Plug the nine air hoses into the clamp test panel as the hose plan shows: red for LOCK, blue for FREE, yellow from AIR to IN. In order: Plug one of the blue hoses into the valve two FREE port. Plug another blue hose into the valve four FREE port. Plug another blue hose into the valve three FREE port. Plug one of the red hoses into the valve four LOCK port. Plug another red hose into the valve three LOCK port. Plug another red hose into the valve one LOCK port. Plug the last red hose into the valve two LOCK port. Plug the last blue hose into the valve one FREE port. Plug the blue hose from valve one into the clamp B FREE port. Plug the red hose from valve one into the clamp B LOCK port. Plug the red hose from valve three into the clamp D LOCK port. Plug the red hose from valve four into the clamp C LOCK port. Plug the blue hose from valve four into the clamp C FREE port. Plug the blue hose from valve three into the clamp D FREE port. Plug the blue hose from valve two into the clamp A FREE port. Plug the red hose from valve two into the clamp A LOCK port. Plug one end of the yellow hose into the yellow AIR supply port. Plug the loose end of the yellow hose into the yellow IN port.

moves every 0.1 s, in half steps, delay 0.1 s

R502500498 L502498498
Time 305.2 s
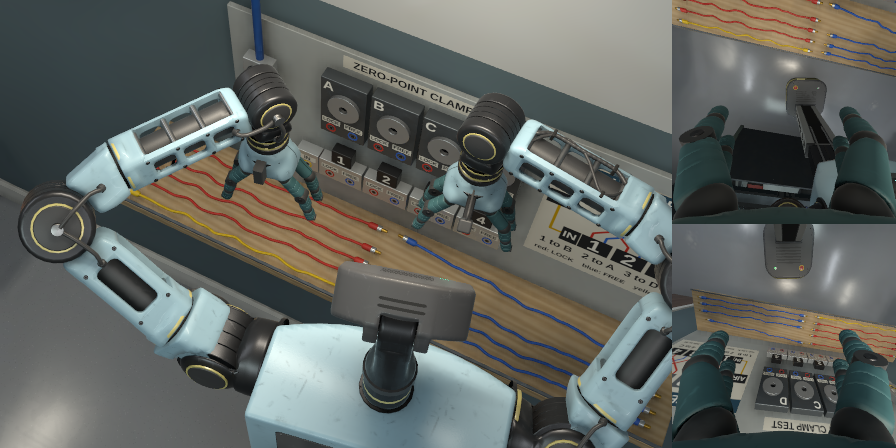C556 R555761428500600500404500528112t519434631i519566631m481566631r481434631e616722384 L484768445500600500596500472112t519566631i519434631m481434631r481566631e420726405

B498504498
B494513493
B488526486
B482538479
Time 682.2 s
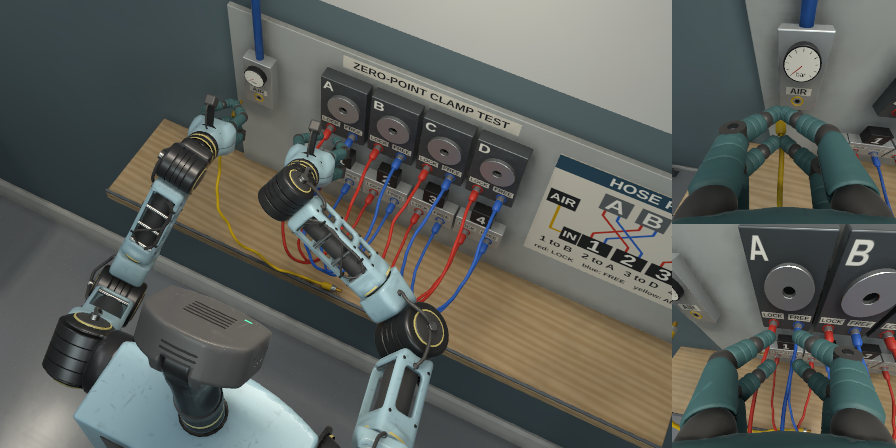C556 R504805494528553580594500467016t519484631i519516631m481517631r481483631e539812405 L462812519532541585593501464000t519501631i519492632m481489630r481501631e409850442

hold
L507500496502506499500
hold
hold
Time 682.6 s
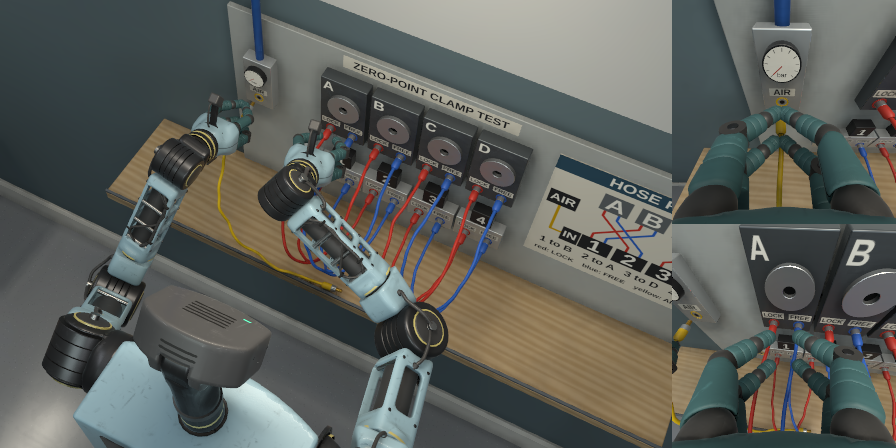C556 R504805494528553580594500467016t519484631i519516631m481517631r481483631e539812405 L465812519541541581589500455000t519501631i519492632m481489630r481501631e408850442

hold
hold
hold
L503498505498506501500
L506496513496510502500
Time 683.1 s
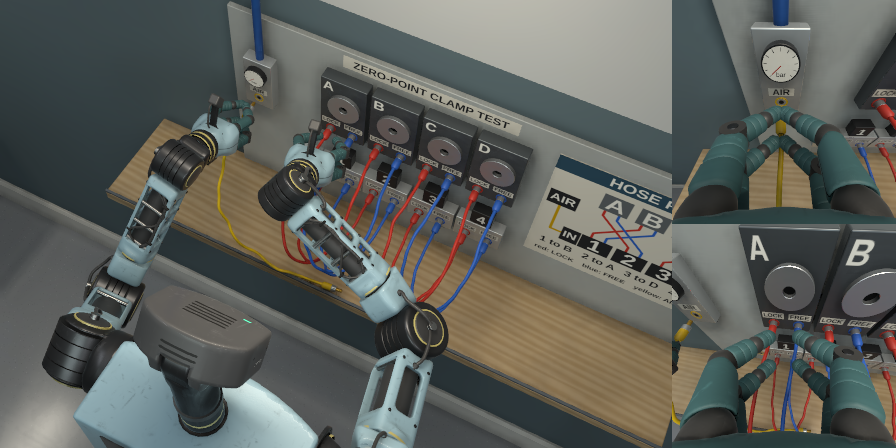C556 R504805494528553580594500467016t519484631i519516631m481517631r481483631e539812405 L465813519542540581589500454000t519501631i519492632m481489630r481501631e408850441

L506496517
L507496514
L507498510
L508498507
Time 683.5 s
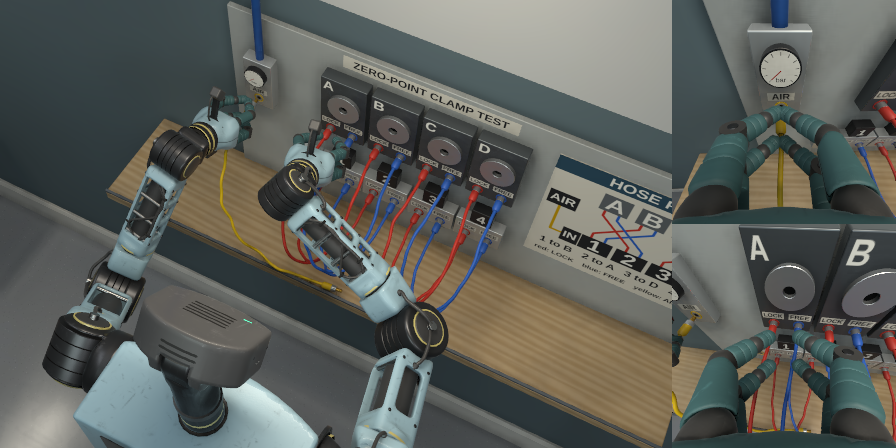C556 R504805494528553580594500467016t519484631i519516631m481517631r481483631e539812405 L466812522545542579587500451000t519501631i519492632m481489630r481501631e409849443

L508498507
L506500508
L504498504
hold
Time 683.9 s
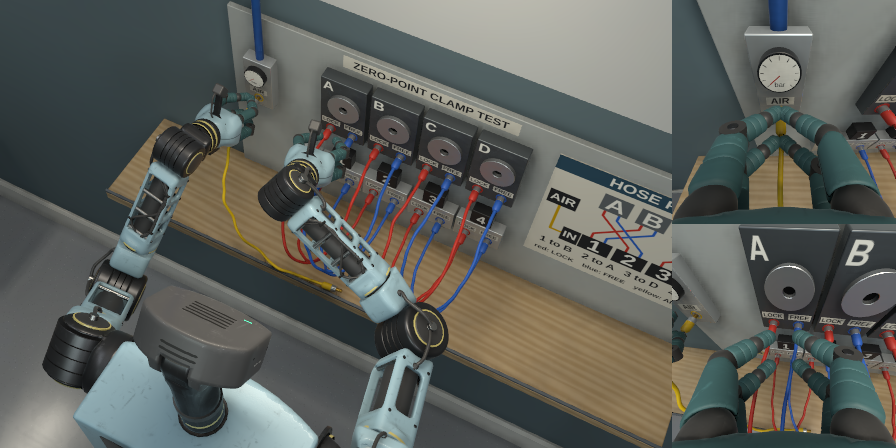C556 R504805494528553580594500467016t519484631i519516631m481517631r481483631e539812405 L467812523545542579587500450000t519501631i519492632m481489630r481501631e409848444

hold
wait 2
L506500508
L510500515
L512502521
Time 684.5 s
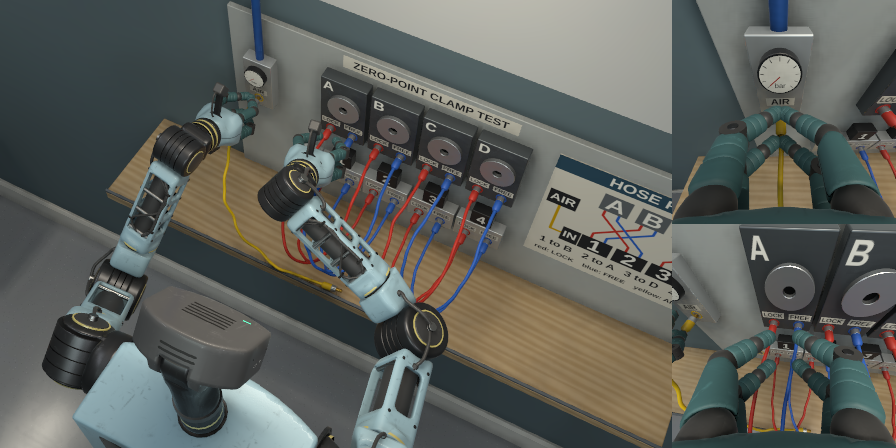C556 R504805494528553580594500467016t519484631i519516631m481517631r481483631e539812405 L468813524545542579587500450000t519501631i519492632m481489630r481501631e410848444

R502500499 L514502524
L514502524
L516502523t500471478i500543463m500539470r500462465
Lt500474482i500540469m500535476r500465471
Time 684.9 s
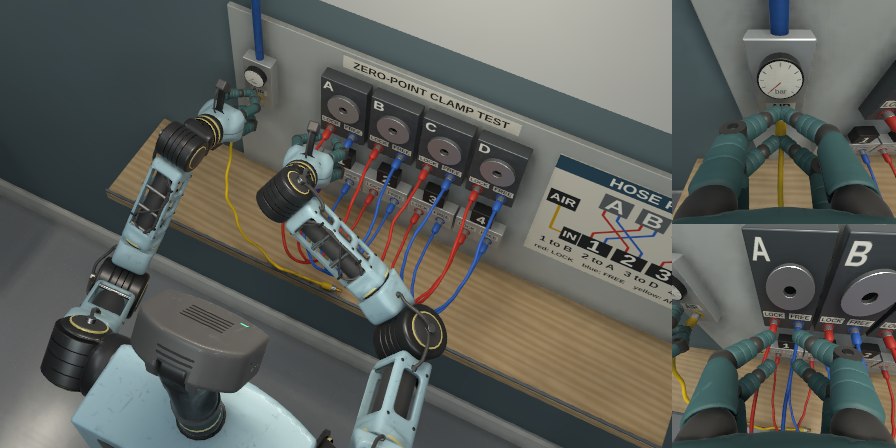C556 R504805493528553580594500467016t519484631i519516631m481517631r481483631e539812405 L468812525545543579587500450000t519501631i519492632m481489630r481501630e411847445

Lt500477485i500535474m500531480r500469476
L503502505t500481488i500531480m500526485r500474482
L498502496t500484491i500525485m500521490r500479487e487504495
L494500487t500488494i500520490m500515494r500485492
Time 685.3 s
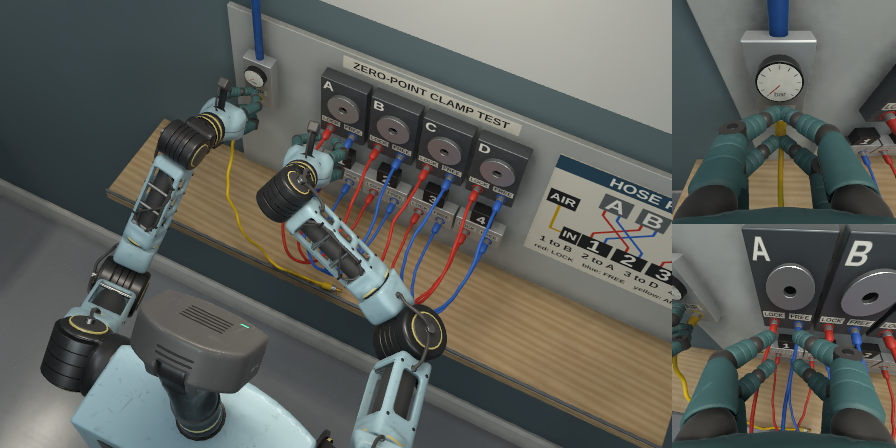C556 R504805493528553580594500467016t519484631i519516631m481517631r481483631e539812405 L469812526545543578587500451000t519501631i519492632m481489630r481501631e412846446

L494498483t500489494i500519490m500514494r500486492
L495498485t500488494i500520490m500516493r500484491
Lt500486493i500522489m500517492r500483490
Li500523487m500518491r500482489
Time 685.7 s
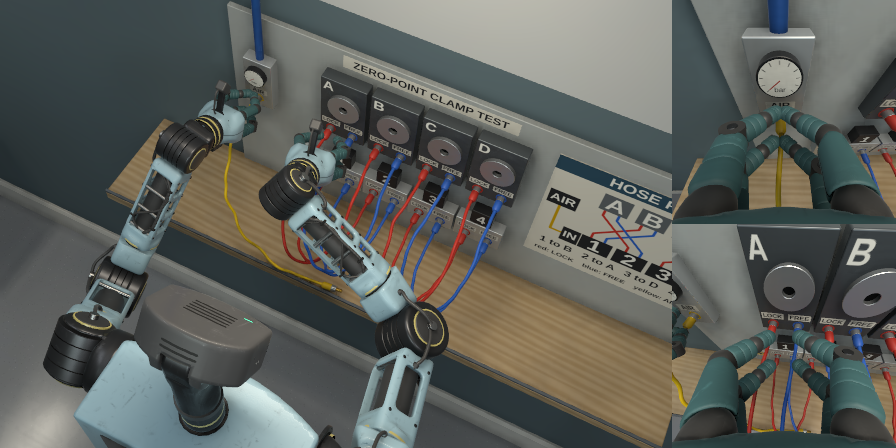C556 R505805495528553580594500467016t519484631i519516631m481517631r481483631e539812405 L468813525545542579587500450000t519502632i519492632m481488631r481501631e410847445

Lt500485492i500524487m500519491r500480488
Lt500484491i500525486m500521490r500479487
Lt500483490i500526485m500522489r500478486
Lt500482490i500527484m500523488r500477485
Lt500482489i500528483m500524487r500476484
Lt500481489i500529482m500525486r500475483
Lt500481488i500530481m500526485r500474482
Lt500480488i500531480m500527485r500473481
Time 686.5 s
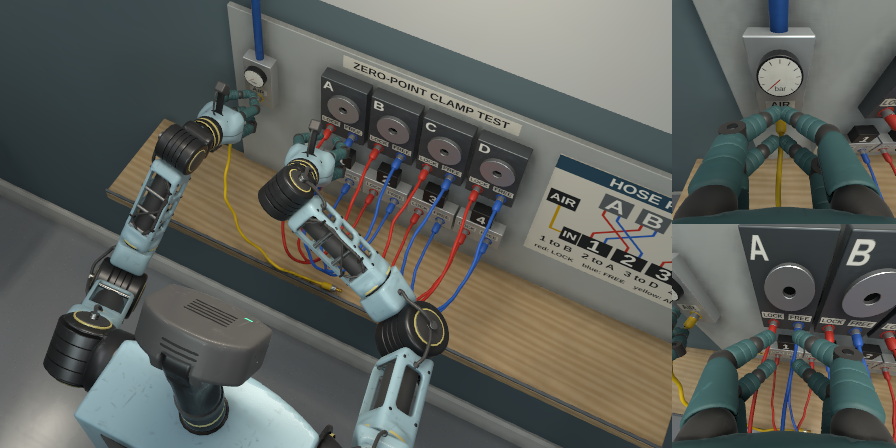C556 R504805494528553580594500467016t519484631i519516631m481517631r481483631e539812405 L468813525545542579587500450000t519501631i519492632m481489631r481501631e409847444

Lt500479487i500532479m500528484r500472480
Li500533478m500529483r500471479
Lt500478486i500534477m500530482r500470478
Li500535476m500531481r500470477
Lt500477485i500536475m500532480r500469476
Lt500476484i500537473m500533479r500468475
Li500538472m500534478r500467474
Lt500475483i500539471m500535477r500466473
Lt500474482i500540469m500535475r500466471
Li500540468m500536474r500465470
Lt500473481i500541467m500537473r500464469
Lt500473480i500542466m500538472r500463468
Lt500472479i500542465m500539471r500463466
Lt500471479i500543464m500539470r500462465
Lt500471478i500544462m500540469r500462464
Li500544461m500541468r500461463
Lt500470477i500545460m500541467r500460462
Lt500470476i500546458m500542465r500460460
Lt500469475r500459459
Lt500469476
Li500546457
hold
Lm500543464
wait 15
R511498486498500501500 L499496494
R525498474 L500496496t500476483i500540468m500537473r500466470
R548498454493500504500 L501496497t500495494i500519487m500518490r500488489
R570498434490498503500e564518468 Lt500512500i500496497m500499499r500511499
